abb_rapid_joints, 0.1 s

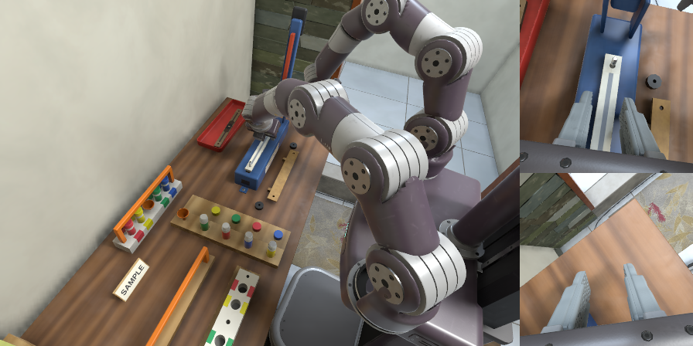R joints 22 21 42 93 -56 27 -39, 387 -410 83, -2 -40 -92, -94 33 -12, 42. L joints -35 50 30 52 52 34 90, 488 -235 86, 5 -58 -82, -99 -10 1, 35. Torso joints 670. Base. Camera 208 466 730, 26 -61 -75, -88 -46 8
T_ROB_R: MoveAbsJ [21.7,20.6,42.2,93.3,-56.1,26.8,-39.4], vmax, fine, tool0;
T_ROB_R: g_MoveTo 41.7;
T_ROB_L: MoveAbsJ [-35.4,50.3,30.0,52.3,51.9,33.9,90.3], vmax, fine, tool0;
T_ROB_L: g_MoveTo 34.6;
Set_torso [669.6];
Set_base [0.0,0.0,0.0];

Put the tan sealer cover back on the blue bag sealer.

T_ROB_L: MoveAbsJ [-35.4,50.0,29.7,52.5,51.5,34.1,90.9], vmax, fine, tool0;
